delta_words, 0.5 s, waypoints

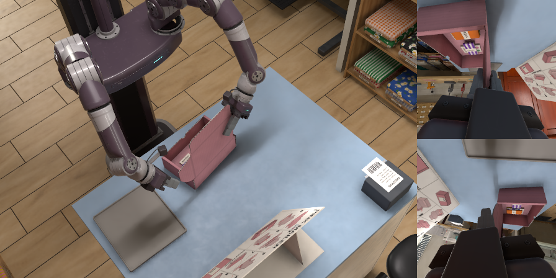R -209 1417 775, 54 83 15, -66 31 69, 0. L -44 1424 980, -47 72 -51, 59 -16 -79, 18. Base. Camera 1584, -6 83 55, 100 7 0

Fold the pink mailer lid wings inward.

R right 21 near 19 tipnear 2 ccw 6 L right 1 near 1 tipaway 0 close 1 B500500500
